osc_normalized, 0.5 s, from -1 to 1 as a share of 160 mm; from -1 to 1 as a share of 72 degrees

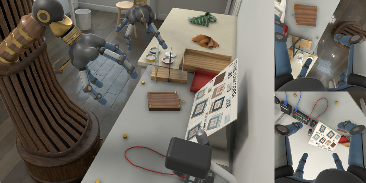R 582 -419 359, 61 8 -79, 19 95 25, 159, tips 0 -90 179, 89 0 179, 0 89 179, -89 0 179. L 589 0 293, 2 0 -100, -44 -90 -1, 116, tips 0 74 179, 145 0 159, 0 -62 179, -145 0 159. Base. Camera 772 -1022 822, -14 76 -63, 98 20 2

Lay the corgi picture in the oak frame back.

[0.035, 0.129, 0.011, 0.020, -0.050, -0.016, -0.64, 0.000, 0.000, 0.000, 0.000, 0.000, 0.000, 0.000, 0.000, 0.000, 0.000, 0.000, 0.000, 0.060, 0.042, 0.012, -0.003, -0.004, -0.037, 0.25, 0.000, -0.118, 0.000, 0.000, 0.000, 0.000, 0.000, 0.121, 0.001, 0.000, 0.000, 0.000, 0.000, 0.000, 0.000]
